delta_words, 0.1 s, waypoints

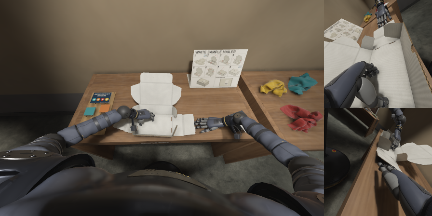R 320 734 287, -9 100 1, -98 -9 16, 32, tips 56 104 74, 26 143 97, 4 158 96, -18 145 97, -40 122 87. L -108 704 335, 0 100 1, -90 1 -43, 73, tips 15 -1 124, 21 -89 125, 4 -89 125, -12 -91 122, -28 -92 108. Base. Head 8 57. Camera 721, 0 84 54, 100 0 0

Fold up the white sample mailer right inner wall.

R left 60 tipright 1 close 1t500500500i501500500m502499502r500499501l500501498 L left 5 down 18 near 3 tipnear 1 tipleft 1 close 2t500497500i500500501m500500501r500500500l500500500 B500500500 E503498
